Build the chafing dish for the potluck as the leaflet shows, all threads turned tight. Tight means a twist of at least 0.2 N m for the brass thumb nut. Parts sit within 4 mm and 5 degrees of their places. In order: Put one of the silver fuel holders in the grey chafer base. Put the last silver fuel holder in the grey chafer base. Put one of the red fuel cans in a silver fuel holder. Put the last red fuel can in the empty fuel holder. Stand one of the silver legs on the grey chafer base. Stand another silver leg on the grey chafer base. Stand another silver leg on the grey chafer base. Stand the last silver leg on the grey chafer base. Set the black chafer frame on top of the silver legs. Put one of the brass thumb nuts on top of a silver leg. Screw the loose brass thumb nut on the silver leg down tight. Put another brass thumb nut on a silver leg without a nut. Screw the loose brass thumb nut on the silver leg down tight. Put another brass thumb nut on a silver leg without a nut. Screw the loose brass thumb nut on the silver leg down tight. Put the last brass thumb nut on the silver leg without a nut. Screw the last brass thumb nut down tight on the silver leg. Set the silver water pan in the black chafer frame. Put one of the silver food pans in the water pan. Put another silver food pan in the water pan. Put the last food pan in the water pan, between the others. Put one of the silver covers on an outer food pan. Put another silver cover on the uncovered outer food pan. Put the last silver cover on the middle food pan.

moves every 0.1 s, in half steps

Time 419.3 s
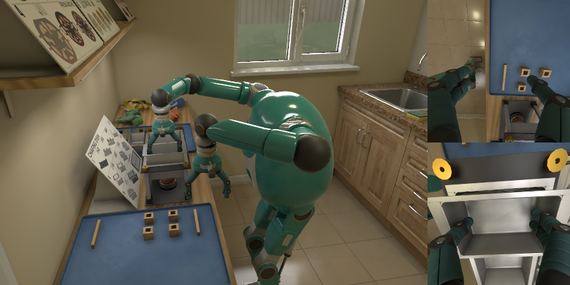C526 R447645531501600500401501484100t500445647i512562646m488563646e471592602 L492641454499600500401499484100t500559645i512442647m488442647e557585415

R500510500
R500510500
R500510500
R500510500
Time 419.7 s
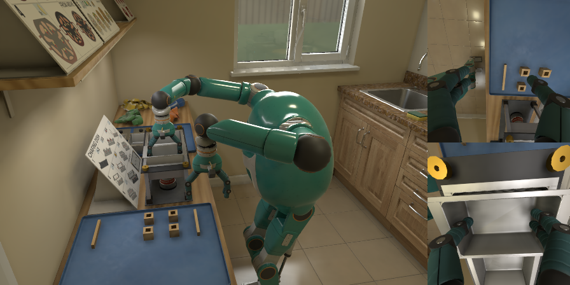C526 R447648531501600500401501484100t500445647i512562646m488563646e471593602 L492641454499600500401499484100t500559645i512442647m488442647e557585415

R500512500
R501510502
R501510502
R498510501
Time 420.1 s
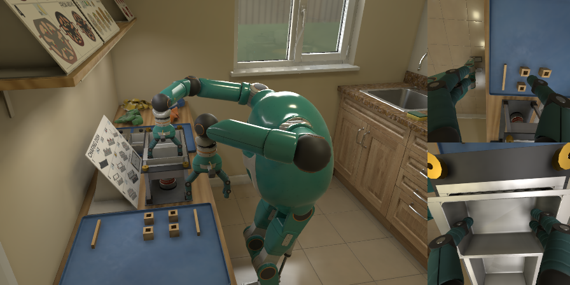C526 R447650531501600500401501484100t500445647i512562646m488563646e471594602 L492641454499600500401499484100t500559645i512442647m488442647e557585415

R500510500
R500510500
R500510500
R500510500
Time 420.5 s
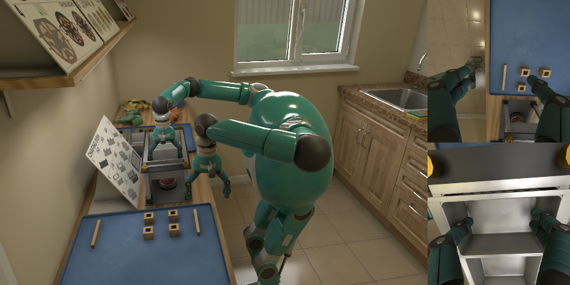C526 R447653531501600500401501484100t500445647i512562646m488563646e470595602 L492641454499600500401499484100t500559645i512442647m488442647e557585415

R500510500
R500508500
R500506500
R500504500
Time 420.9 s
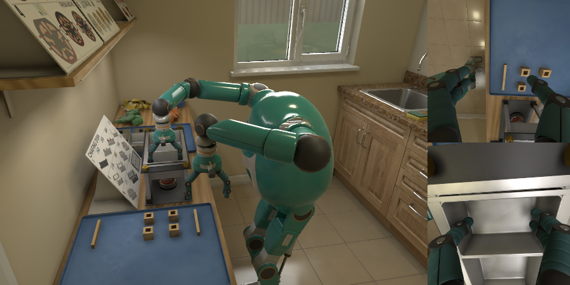C526 R447655531501600500401501484100t500445647i512562646m488563646e470597602 L492641454499600500401499484100t500559645i512442647m488442647e557585415

R500504500
hold
R502502499
R502504499
hold
R500498500
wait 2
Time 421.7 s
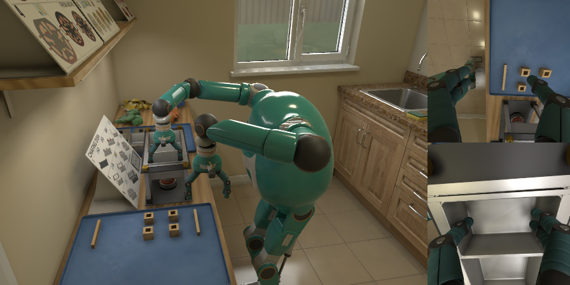C526 R447655531501600500401501484100t500445647i512563646m488563646e470597602 L492641454499600500401500484100t500559645i512442647m488442647e557585415

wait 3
Rt500499498i500494500m500494500
hold
Ri500494500m500494500
R500496500t500496499i500499500m500498500
